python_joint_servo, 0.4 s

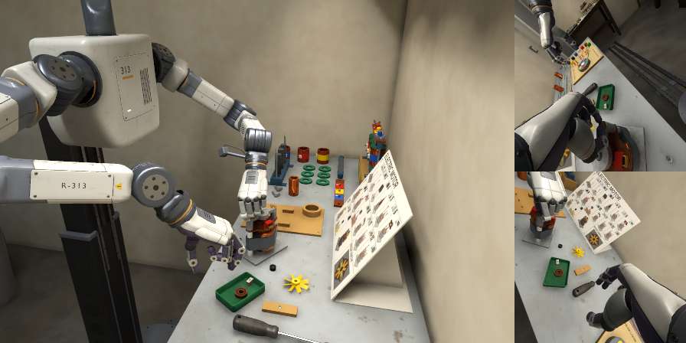R joints 40 82 -63 123 60 -41 19, 440 -305 195, -2 -3 -100, 87 50 -3, 54, tips 15 12 124, 24 82 126, 6 81 126, -10 40 66, -21 39 59. L joints 48 29 -72 104 65 -58 -26, 440 -17 134, 7 1 -100, -1 100 1, 0, tips 18 -36 106, 18 -56 108, 7 -43 66, -10 -40 59, -21 -40 53. Torso joints 905. Base. Camera 668 -846 644, -22 89 -39, 97 24 -1
right.servo_j([0.706, 1.423, -1.098, 2.152, 1.052, -0.724, 0.326])
right.gripper.move(0.054)
right.move_thumb(0.015, 0.012, 0.124)
right.move_index(0.024, 0.082, 0.126)
right.move_middle(0.006, 0.081, 0.126)
right.move_ring(-0.010, 0.040, 0.066)
right.move_little(-0.021, 0.039, 0.059)
left.servo_j([0.835, 0.511, -1.259, 1.807, 1.136, -1.010, -0.458])
left.gripper.move(0.000)
left.move_thumb(0.018, -0.036, 0.106)
left.move_index(0.018, -0.056, 0.108)
left.move_middle(0.007, -0.043, 0.066)
left.move_ring(-0.010, -0.040, 0.059)
left.move_little(-0.021, -0.040, 0.053)
torso.move(0.905)
base.move(0.000, 0.000, 0.000)

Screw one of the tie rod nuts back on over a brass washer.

right.servo_j([0.706, 1.422, -1.098, 2.150, 1.054, -0.724, 0.324])
right.move_thumb(0.015, 0.013, 0.124)
right.move_middle(0.006, 0.082, 0.126)
left.servo_j([0.890, 0.480, -1.282, 1.703, 1.369, -1.061, -0.803])
left.move_thumb(0.018, -0.042, 0.103)
left.move_index(0.020, -0.048, 0.104)
left.move_middle(0.007, -0.044, 0.064)
left.move_ring(-0.010, -0.042, 0.057)
left.move_little(-0.021, -0.041, 0.051)
